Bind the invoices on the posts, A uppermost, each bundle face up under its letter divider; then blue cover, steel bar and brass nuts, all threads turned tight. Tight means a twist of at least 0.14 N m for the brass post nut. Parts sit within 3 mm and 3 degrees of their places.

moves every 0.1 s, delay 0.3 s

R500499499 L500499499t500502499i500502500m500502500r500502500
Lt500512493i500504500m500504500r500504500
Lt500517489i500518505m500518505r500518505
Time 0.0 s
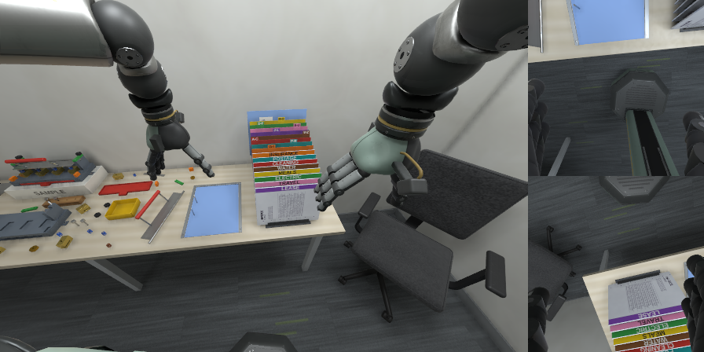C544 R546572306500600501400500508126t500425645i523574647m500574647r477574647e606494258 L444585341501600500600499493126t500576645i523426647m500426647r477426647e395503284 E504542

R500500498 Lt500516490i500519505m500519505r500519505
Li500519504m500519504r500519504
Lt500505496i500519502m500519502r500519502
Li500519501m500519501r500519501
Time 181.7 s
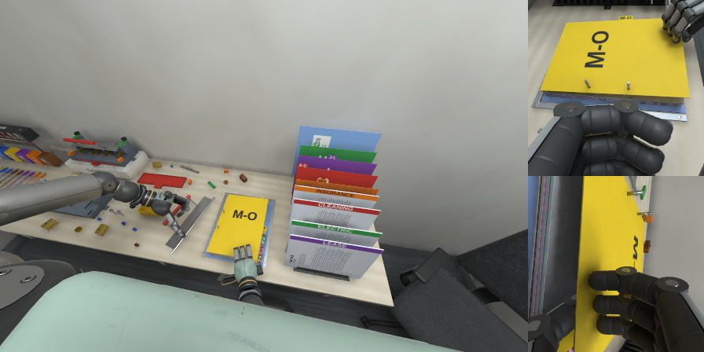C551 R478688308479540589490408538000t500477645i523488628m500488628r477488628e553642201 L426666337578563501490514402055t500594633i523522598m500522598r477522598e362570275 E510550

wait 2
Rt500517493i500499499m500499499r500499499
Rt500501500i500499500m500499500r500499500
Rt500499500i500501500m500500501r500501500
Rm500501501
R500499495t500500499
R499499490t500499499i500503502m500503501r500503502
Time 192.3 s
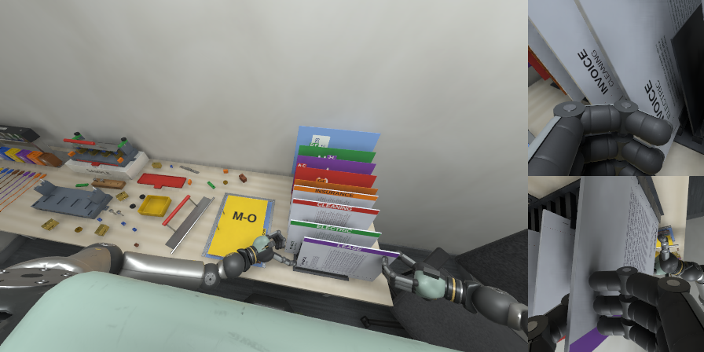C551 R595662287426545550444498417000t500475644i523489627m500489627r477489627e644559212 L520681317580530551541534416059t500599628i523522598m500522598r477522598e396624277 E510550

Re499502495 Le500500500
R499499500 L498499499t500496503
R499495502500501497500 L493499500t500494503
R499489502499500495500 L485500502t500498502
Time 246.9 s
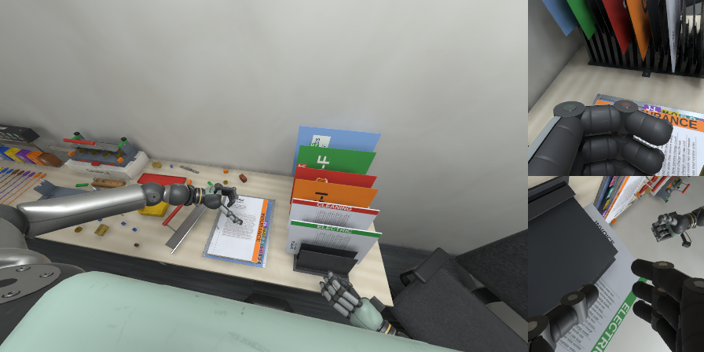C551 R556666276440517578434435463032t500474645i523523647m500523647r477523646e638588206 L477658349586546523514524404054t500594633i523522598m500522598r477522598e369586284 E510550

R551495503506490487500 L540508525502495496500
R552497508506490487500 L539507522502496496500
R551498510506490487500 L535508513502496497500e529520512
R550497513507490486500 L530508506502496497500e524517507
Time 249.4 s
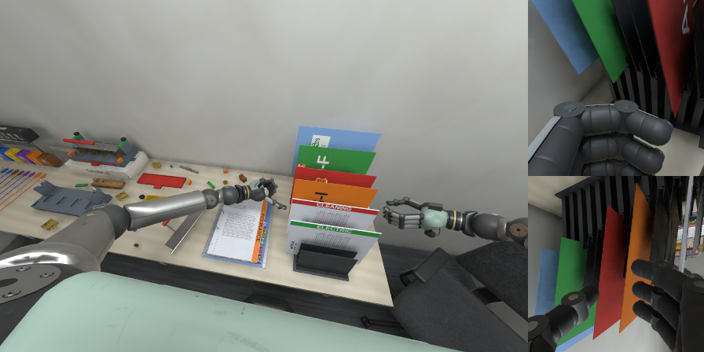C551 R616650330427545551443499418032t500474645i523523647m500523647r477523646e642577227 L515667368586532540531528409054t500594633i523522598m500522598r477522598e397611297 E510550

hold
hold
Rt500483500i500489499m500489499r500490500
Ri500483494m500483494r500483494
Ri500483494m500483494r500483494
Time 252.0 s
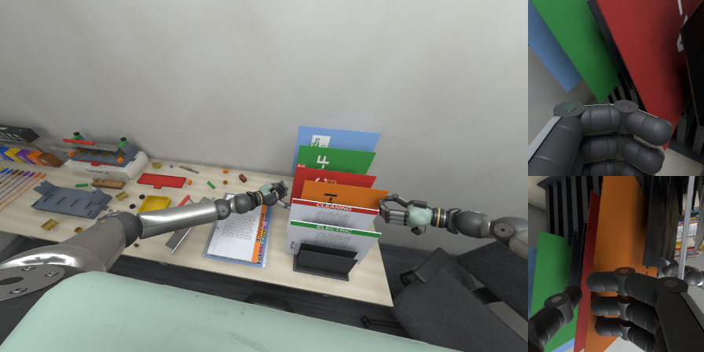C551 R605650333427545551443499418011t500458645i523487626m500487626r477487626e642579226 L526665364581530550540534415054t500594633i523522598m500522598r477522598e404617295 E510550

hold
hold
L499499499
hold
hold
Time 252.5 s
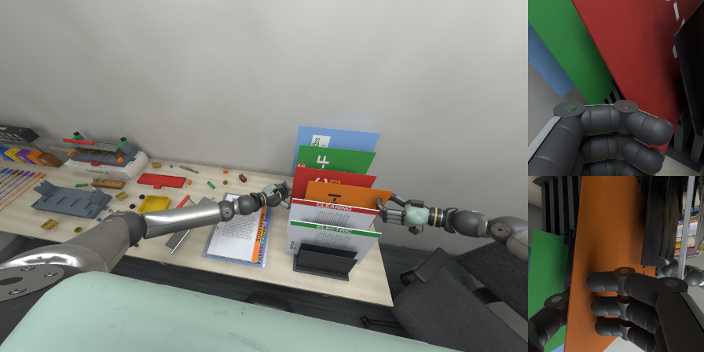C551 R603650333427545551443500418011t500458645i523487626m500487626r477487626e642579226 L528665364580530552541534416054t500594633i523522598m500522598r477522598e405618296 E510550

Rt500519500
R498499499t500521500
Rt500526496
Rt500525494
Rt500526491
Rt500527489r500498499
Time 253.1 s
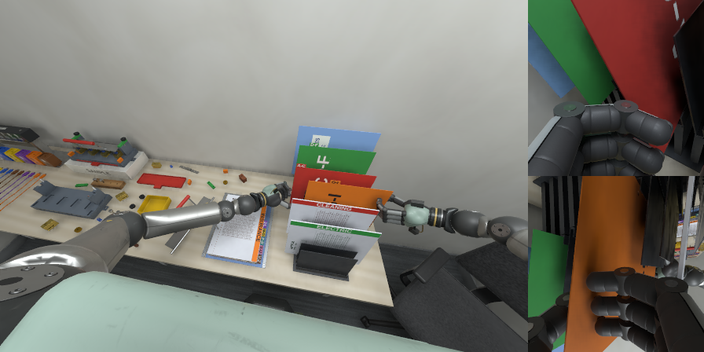C551 R603650333427545551443500418000t500472645i523487626m500487626r477487626e642579226 L528665364580530552541534416055t500594633i523522598m500522598r477522598e405618296 E510550

Rt500528487i500497499m500496499r500496499
Ri500495498m500494498r500493498
Ri500492497m500492497r500491497
Ri500491496m500491496r500491496
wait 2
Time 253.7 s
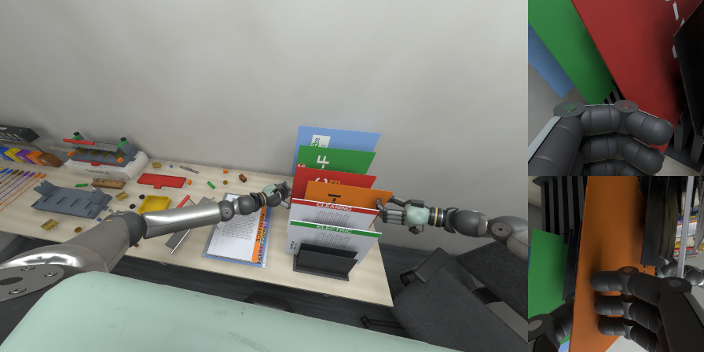C551 R603650333426545551443499418000t500479644i523489627m500489627r477489627e642579226 L528665364580530551541534416054t500594633i523522598m500522598r477522598e405618296 E510550

R499496500500500500500 L493499501
R499492500500499500500 L485499502
R499483502499499500500 L473499503
R500474503499498501500 L463499503
R500465505500498502500 L458498499499502501500
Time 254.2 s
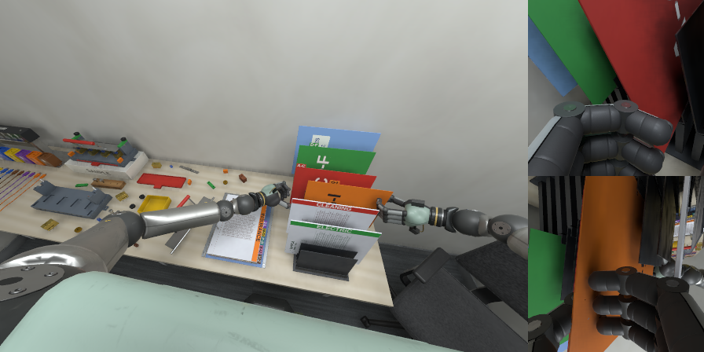C551 R603649333425545549444499417000t500477645i523488627m500488627r477488628e642579227 L526665364580530552541534416054t500594633i523522598m500522598r477522598e404617296 E510550

R501457508 L455496493498503502500e468477493
R501451509500500501500 L455492484497504503500e464472491
R501448510500500502500 L455491477497506504500e463470488
R501447510501500502500 L454490474497507504500e464467486
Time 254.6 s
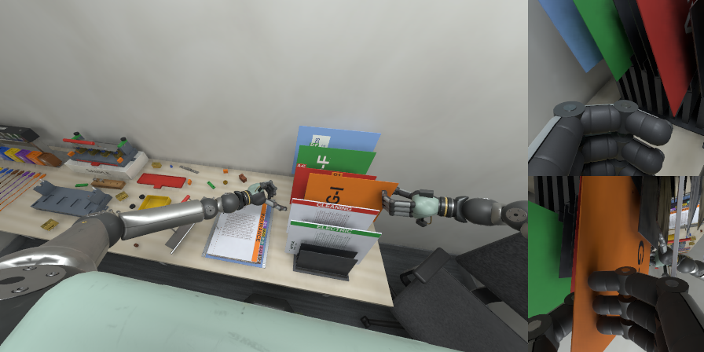C551 R604637335423544546447496415000t500477645i523488627m500488628r477488628e642576228 L510665365581532550540534415054t500594633i523522598m500522598r477522598e394613292 E510550

R501448510501501502500 L455490474496507504500
R498450510 L455491473496507504500
R492454508500501503500 L455491473496507504500
R479463504499502504500 L455491473496507504500
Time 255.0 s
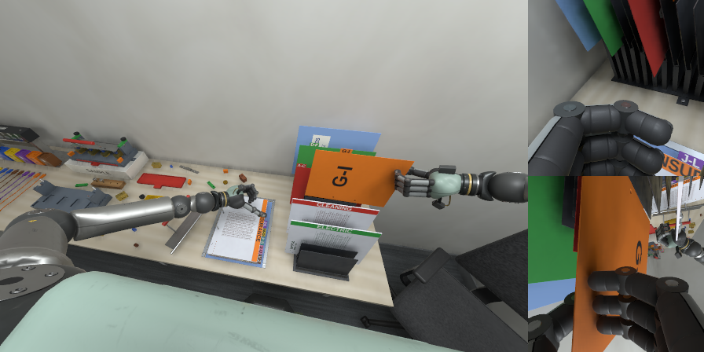C551 R605614339422542546447496415000t500477645i523488627m500488628r477488628e644570229 L491661355582539541530532410054t500594633i523522598m500522598r477522598e378599287 E510550

R467473500499503504500 L455490473496507504500
R457479497498504504500 L455490473496507504500
R450483496498505505500 L456491474496507504500
R448485496498505505500 L456495479496507505500
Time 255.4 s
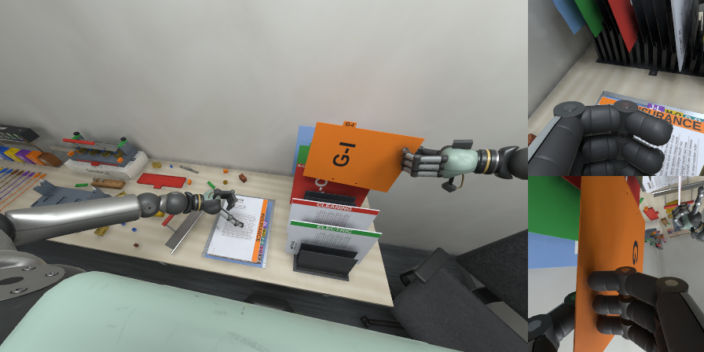C551 R598596342422540548445492417000t500477645i523488627m500488628r477488628e644568229 L471657343583547530519528406054t500594633i523522598m500522598r477522598e366583278 E510550

R448486496497505505500e500501503 L455500485496508505500
R450491496497506506500 L455508496496508505500
R451498496496507507500 L456516505496507505500
R453509496495508508500 L458519510496507504500
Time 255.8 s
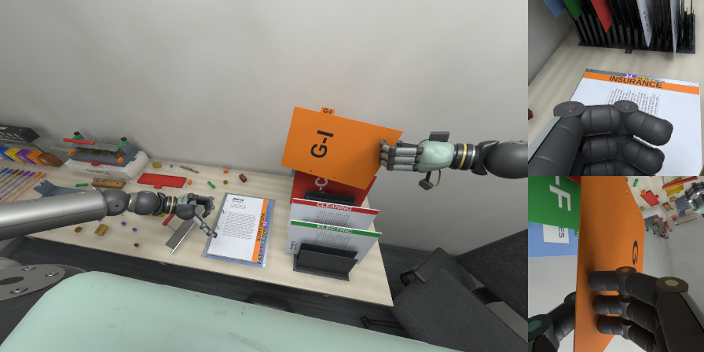C551 R577589342423537552440486421000t500477645i523488627m500488628r477488628e644567227 L452655333582554519507523403054t500594633i523522598m500522598r477522598e359568269 E510550

R454518496494509510500 L461519511496507504500
R455525495494511511500 L471514508497505504500
R456528495494512511500 L482509504498504503500
R457529495493512511500 L492504501
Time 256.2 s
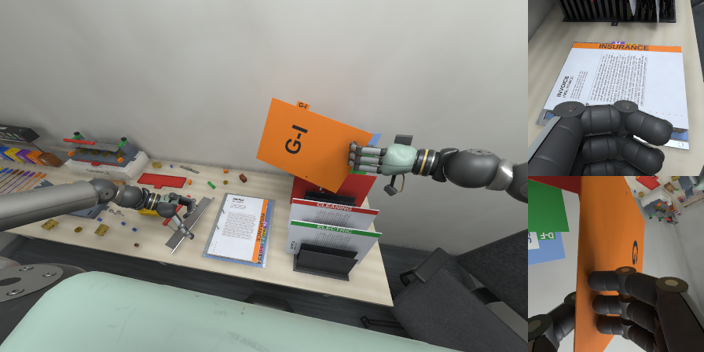C551 R556591341426533558433474430000t500477645i523488627m500488628r477488629e644571229 L432662335579560507495517402054t500594633i523522598m500522598r477522598e359568269 E510550

R457529495493512511500
R456529495493512511500e478546518
R456529496493511511500 L500499499
R456529496493511511500
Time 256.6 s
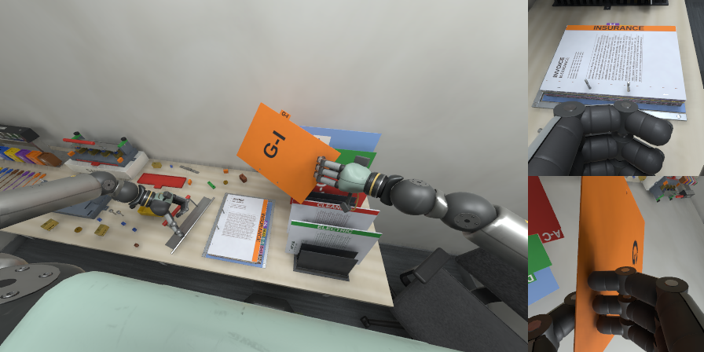C551 R536603340432528568428455446000t500477645i523488627m500488628r477488629e640585235 L425666337578563501490514402054t500594633i523522598m500522598r477522598e361572273 E510550

R457529496493512510500
R457529496493512510500 L501499499
R456529495493512511500
R458529494494512511500
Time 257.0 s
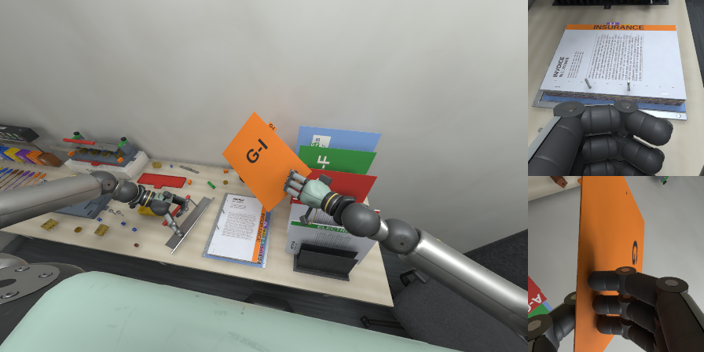C551 R517616339440525576430438465000t500477645i523488627m500488628r477488629e628607242 L425666337578563501490514402054t500594633i523522598m500522598r477522598e361572273 E510550

R460529493494512511500e436541485
R468530488493513511500e442531480
R478530482493513511500
R487531476493513511500
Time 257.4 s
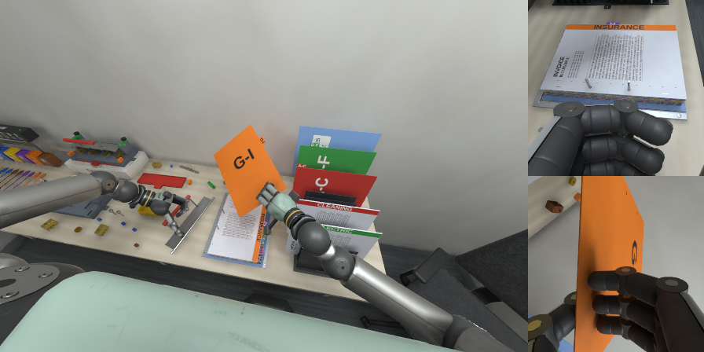C551 R498630337450525583436424485000t500477645i523488628m500488628r477488629e603631239 L425666337578563501490514402054t500594633i523522598m500522598r477522598e361572273 E510550

R493532473493513512500
R494532471493513512500
R494532471493513512500
R494532471492513512500
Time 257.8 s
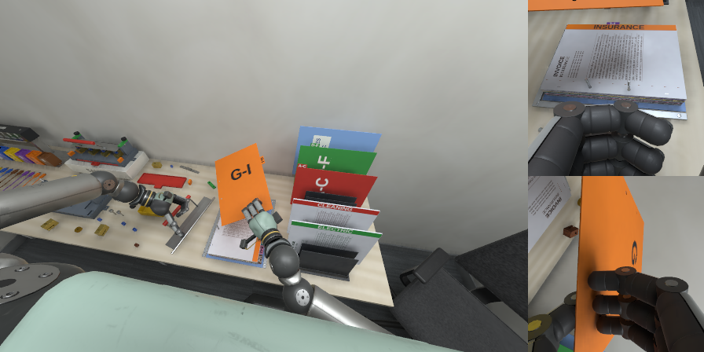C551 R489644329462527588449414505000t500477645i523488628m500488628r477488629e582642228 L426666337578563501490514402054t500594633i523522598m500522598r477522598e362572273 E510550

R494532472492513511500
R494532473493512511500
R495530475494511510500e479498481
R497526482495508508500
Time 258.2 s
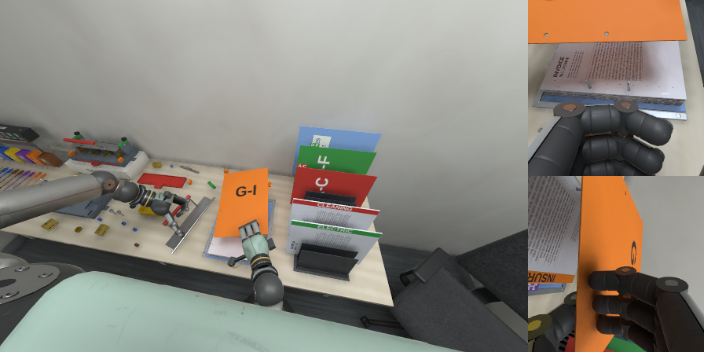C551 R486659317475532591469408524000t500477645i523488628m500488628r477488628e569643212 L426666337578563501490514402054t500594633i523522598m500522598r477522598e362572274 E510550

R498522488497505505500
R500516494
R500510498
hold
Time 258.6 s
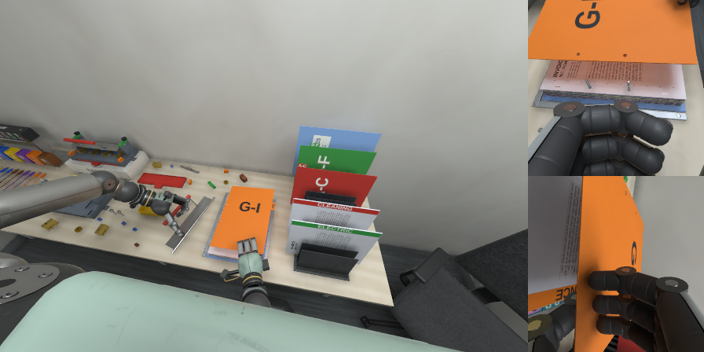C551 R484672309483538591486408536000t500477645i523488628m500488628r477488628e560643204 L426666337578563501490514402054t500594633i523522598m500522598r477522598e362572274 E510550

R501500499
hold
hold
hold
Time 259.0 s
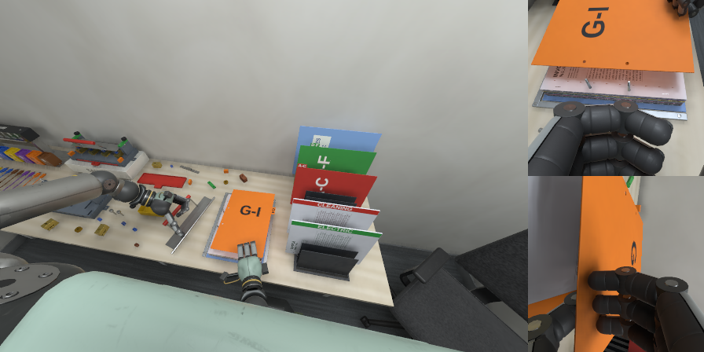C551 R484676308484538591487408536000t500477645i523488628m500488628r477488628e559642203 L426666337578563501490514402054t500594633i523522598m500522598r477522598e362572274 E510550

hold
hold
R502499499 L502499498
R503499499
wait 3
R497500499
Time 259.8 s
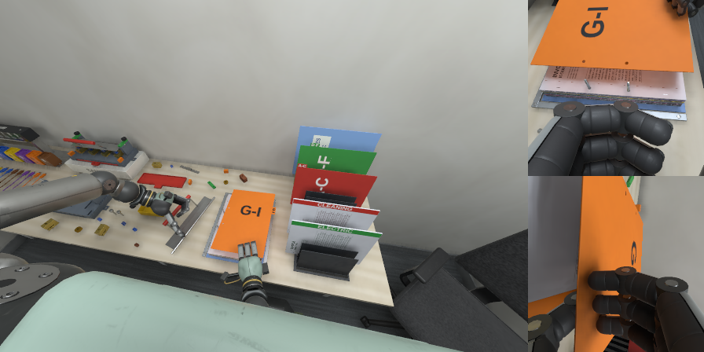C551 R485676308484538591487408536000t500477645i523488628m500488628r477488628e560642203 L426666337578563501490514402054t500594633i523522598m500522598r477522598e362572274 E510550

R494502499
R490504500501499500500
R487504501
R489503500500499500500
R492502499
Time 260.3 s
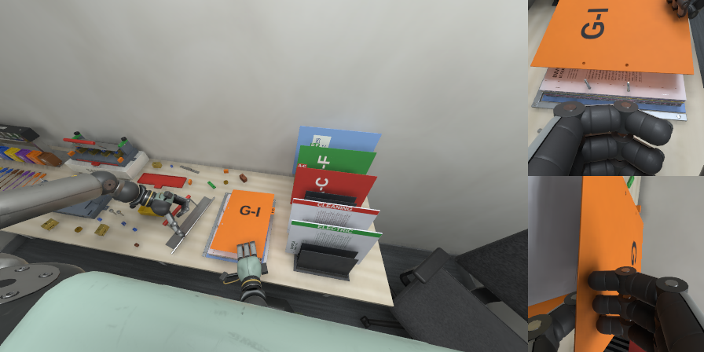C551 R483677308484538591487408536000t500477645i523488628m500488628r477488628e558642203 L426666337578563501490514402054t500594633i523522598m500522598r477522598e362572274 E510550

R496501499500499501500
hold
hold
hold
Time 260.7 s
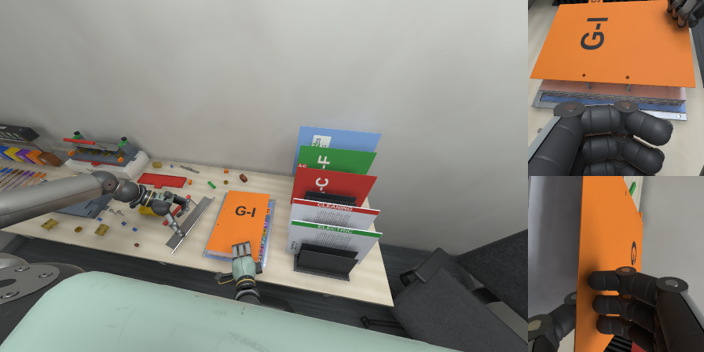C551 R478678308483538591486408536000t500477645i523488628m500488628r477488628e554643204 L426666337578563501490514402054t500594633i523522598m500522598r477522598e362572274 E510550

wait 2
R501500499
R502503499
R502505499501499500500
R501507499
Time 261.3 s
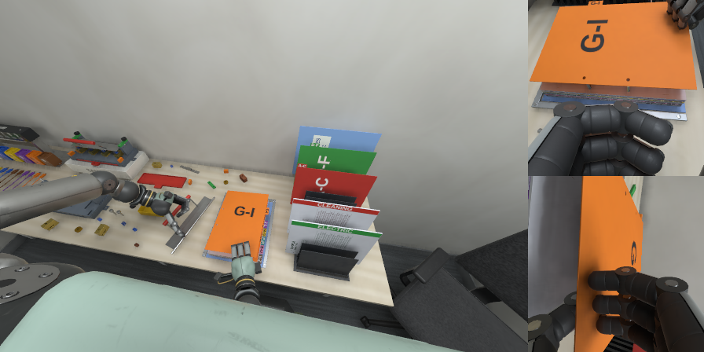C551 R478679308482538591486408536000t500477645i523488628m500488628r477488628e555643204 L426666337578563501490514402054t500594633i523522598m500522598r477522598e362572274 E510550

R501507499
R500506499500500500500
R500505499
hold
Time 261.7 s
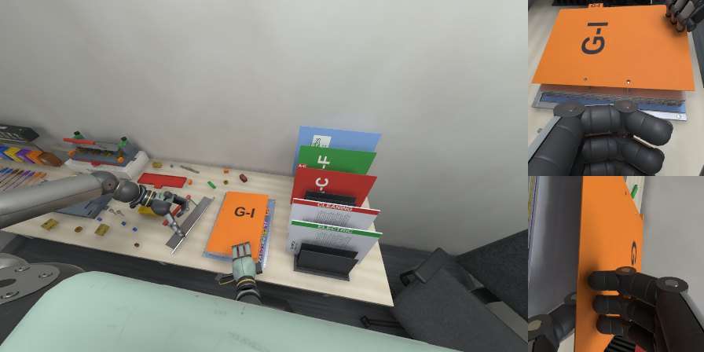C551 R478681308481538591486408536000t500477645i523488628m500488628r477488628e555643205 L426666337578563501490514402054t500594633i523522598m500522598r477522598e362572274 E510550

R501500499
hold
hold
R501502499
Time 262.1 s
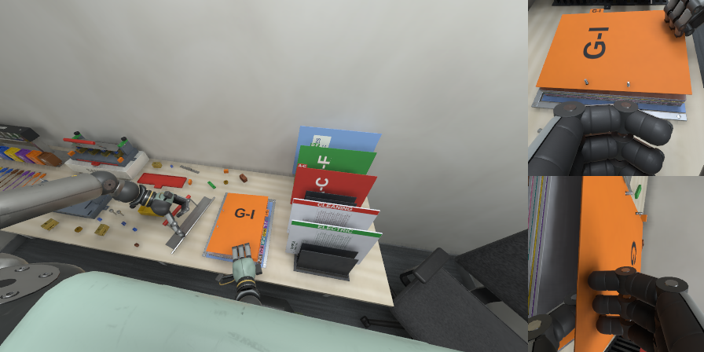C551 R478683308481538591486408536000t500477645i523488628m500488628r477488628e555643205 L426666337578563501490514402054t500594633i523522598m500522598r477522598e362572274 E510550

R501505499
R501505499
R501505499
hold
hold
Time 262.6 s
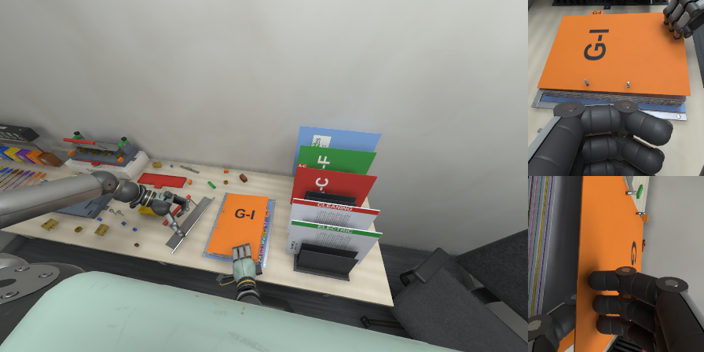C551 R478685308481538590486408536000t500477645i523488628m500488628r477488628e555643205 L426666337578563501490514402054t500594633i523522598m500522598r477522598e362572274 E510550

hold
R500499499500500500500t500515495i500499499m500499499r500499499
Rt500501500i500499500m500499500r500499500
Rt500499500i500501500m500501500r500501500
R501500498
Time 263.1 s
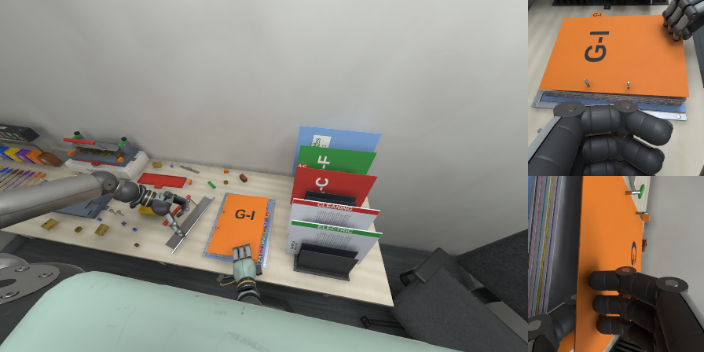C551 R478686308481538590486408536000t500477645i523488628m500488628r477488628e555643205 L426666337578563501490514402054t500594633i523522598m500522598r477522598e362572274 E510550

R500500494t500500499
R499499490t500499499i500503502m500503502r500503502
R498498483t500495499i500516509m500514508r500514508
R499497476i500523513m500522513r500522513e502498490
R505495473501498498500t500495500i500523512m500525514r500525513
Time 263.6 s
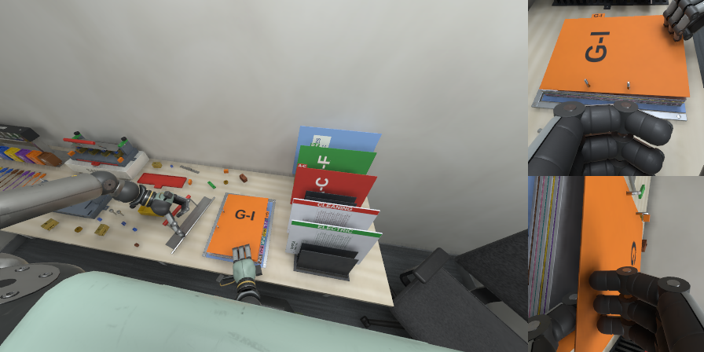C551 R478686308481538590486408536000t500474645i523489628m500489628r477489628e554643205 L426666337578563501490514402054t500594633i523522598m500522598r477522598e362572274 E510550

R514493475503496496500i500519509m500520509r500521509 L502498499
R528490478505493493500t500499500i500514506m500514505r500514505 L504497499
R540486480506491490500t500502500i500509504m500509503r500508503 L507496497500499500500
R547484482507489489500t500503500i500505502r500505502 L517491494501497498500
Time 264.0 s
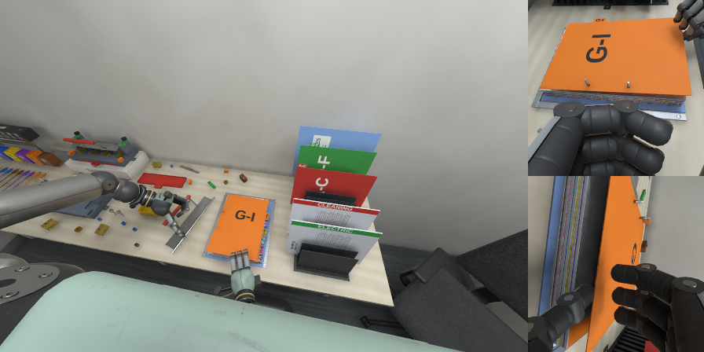C551 R478685299481538590484408535021t500470645i523509640m500508640r477508641e557642200 L426666337578563501490514402054t500594633i523522598m500522598r477522598e362572274 E510550

R550484483507488489500t500504500m500503501 L528485491502496497500
R550484483507488489500t500504500 L538480487503495496500
R550485485508488489500i500501500e564470506 L544479486503494495500
R552487488508488488500e563465510 L548485489503494494500
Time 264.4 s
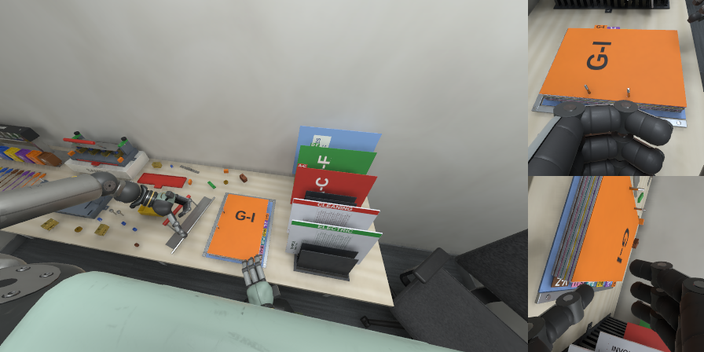C551 R493680290474534590467409525035t500470645i523522646m500522646r477522646e579638196 L430664336578562503492515401054t500594633i523522598m500522598r477522598e361571272 E510550

R552490490508489488500e557460510 L548495493503494494500
R553490490508489489500t500501500 L549507497503494494500
R553490491507488489500 L549516500504494494500
R553491491507488488500 L550520502504494494500e515537518
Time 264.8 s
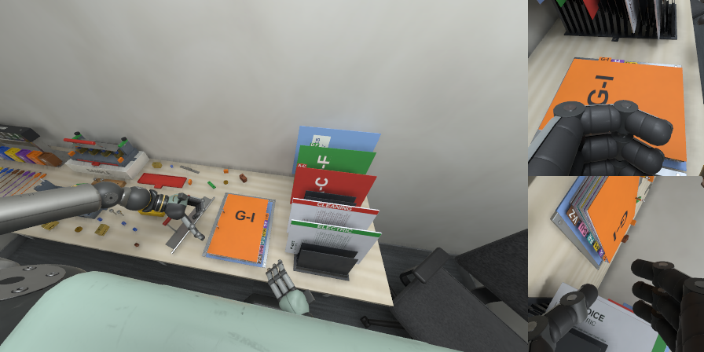C551 R515673284462530588449415507033t500473645i523523646m500523646r477523646e608625198 L448656332582556512501519402054t500594633i523522598m500522598r477522598e359568269 E510550

R553491490508489489500 L550521503503494494500
R554491490508489489500 L550521503503494495500
R554490490507488488500 L550522501503494495500
R552490490507488488500 L548521501504494495500
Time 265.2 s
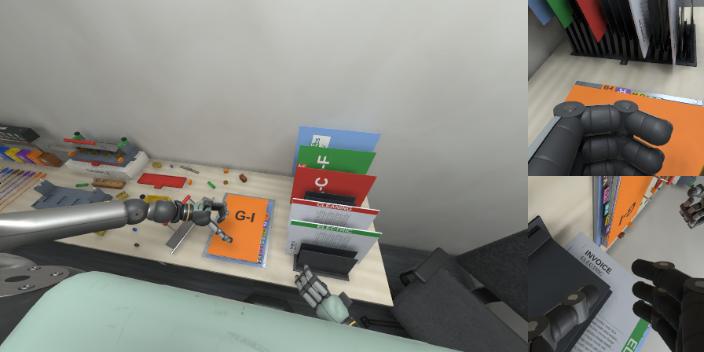C551 R538669279452529583434425488032t500474645i523524646m500523646r477523646e629603202 L470662332585548522511523403054t500594633i523522598m500522598r477522598e363580275 E510550

R552490491508488489500 L547520500504494495500
R551491495508488489500 L542518498503494495500
R550492501508488488500 L535515497502495496500e527530502
R547493509507488488500 L523509497502497497500
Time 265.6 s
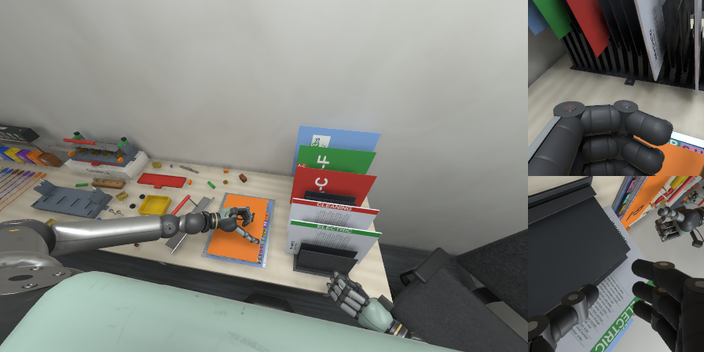C551 R561665275443529577426440468032t500474645i523524646m500523646r477523646e640579206 L491671333587539531522526406054t500594633i523522598m500522598r477522598e374600280 E510550

R545494515507488488500 L513505497501498498500
R545495519508488487500 L505502497
R543495520508488487500 L500500499
R541495521508488488500
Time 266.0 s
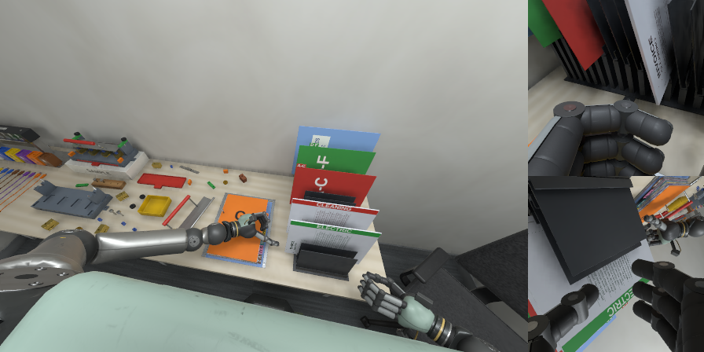C551 R583662275435532569425458448032t500474645i523524646m500523646r477523646e643563209 L507678333586532538530528409054t500594633i523522598m500522598r477522598e385613281 E510550

R538495522507488488500
R526496524507488488500
R513497524507489489500
R503498519505492491500
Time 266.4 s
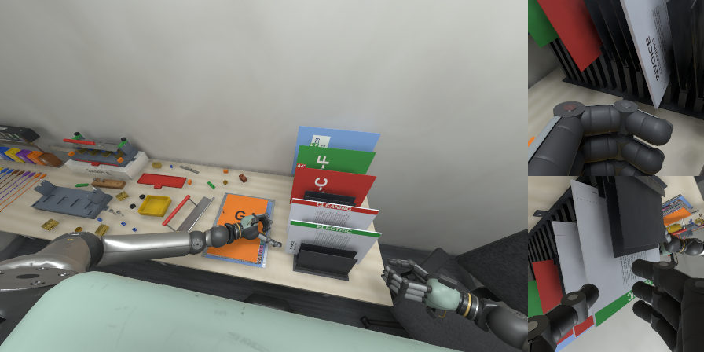C551 R602660284429537560431479431032t500474645i523524646m500523646r477523646e644558211 L508679333586532539531528409054t500594633i523522598m500522598r477522598e386615281 E510550

R498499513503495494500
R497499507
hold
R499499499500500499500
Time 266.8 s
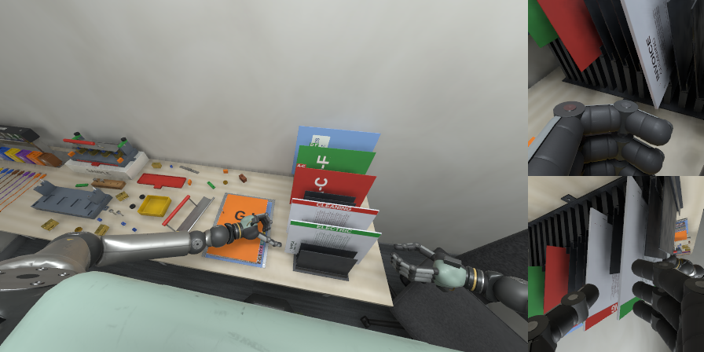C551 R610659294427543552441497419032t500474645i523524646m500523646r477523646e644560212 L508679333586532539531528409054t500594633i523522598m500522598r477522598e386615280 E510550

hold
hold
hold
hold
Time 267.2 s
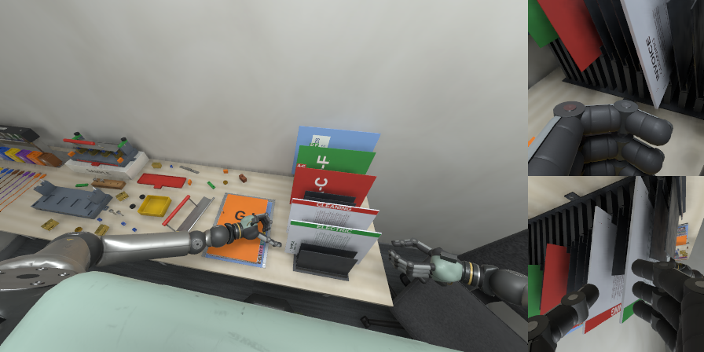C551 R610659296427545551443499418032t500474645i523524646m500523646r477523646e644560212 L508679333586532539531528409054t500594633i523522598m500522598r477522598e386615280 E510550

R498498499
R497498499 L498499500
hold
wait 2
Rt500483500i500490500m500490500r500489500
